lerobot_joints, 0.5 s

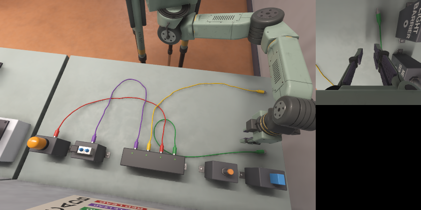R joints -58 109 81 85 76 102 -96, 762 138 98, 2 7 -100, 92 -40 -1, 30. Torso joints 581. Base. Camera 793 -204 677, -37 8 -93, 24 97 -1
{"j1.pos": -57.8, "j2.pos": 109.4, "j3.pos": 80.5, "j4.pos": 84.6, "j5.pos": 75.7, "j6.pos": 101.6, "j7.pos": -95.7, "grip.pos": 25, "t1.pos": 580.8, "forward.pos": 0.0, "left.pos": 0.0, "turn_left.pos": 0.0}

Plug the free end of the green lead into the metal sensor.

{"j1.pos": -52.4, "j2.pos": 107.3, "j3.pos": 86.4, "j4.pos": 69.3, "j5.pos": 79.8, "j6.pos": 99.9, "j7.pos": -97.4, "grip.pos": 25, "t1.pos": 580.9, "forward.pos": 0.0, "left.pos": 0.0, "turn_left.pos": 0.0}
